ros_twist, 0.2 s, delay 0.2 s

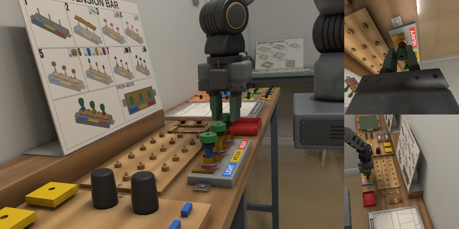R 309 279 72, 2 -2 -100, -99 13 -3, 26. Camera 182 906 202, 36 -91 -19, -93 -35 -8

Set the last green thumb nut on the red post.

twist: {linear: {x: -0.001, y: 0.001, z: 0.000}, angular: {x: 0.00, y: -0.01, z: -2.00}}
gripper: {position: 0.020}
